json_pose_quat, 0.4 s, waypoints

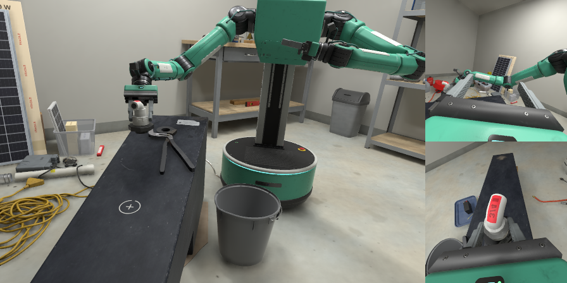R 791 -491 629, 70 25 -67, 31 -95 -3, 52. L 473 -29 897, -9 -98 18, -100 9 0, 104. Camera 1643 -118 874, -93 -14 -33, -16 98 6
{"right": {"position": [0.791, -0.491, 0.629], "rotation": [0.076, -0.902, -0.140, -0.402], "gripper": 0.052}, "left": {"position": [0.473, -0.029, 0.897], "rotation": [0.566, 0.432, -0.475, 0.517], "gripper": 0.104}}

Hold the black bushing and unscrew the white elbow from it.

{"right": {"position": [0.712, -0.417, 0.713], "rotation": [0.218, -0.800, -0.317, -0.461], "gripper": 0.043}, "left": {"position": [0.472, -0.035, 0.899], "rotation": [0.565, 0.432, -0.475, 0.518]}}
